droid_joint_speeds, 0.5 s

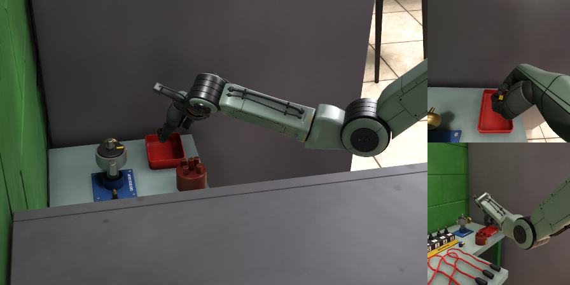R joints 3 35 67 -36 -74 95, 816 -150 68, 47 2 -88, 4 -100 0, 5, tips 19 40 147, 21 74 149, 8 54 76, -14 51 67. Torso joints 703. Camera 433 1272 1031, 15 -82 -56, -98 -19 1

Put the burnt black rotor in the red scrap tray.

[0.00, -0.12, -0.05, -0.07, 0.26, 0.20, 1.00, -0.005, -0.037, 0.021, -0.008, 0.035, 0.020, 0.000, 0.000, 0.000, 0.000, 0.002, 0.000, 0.000]
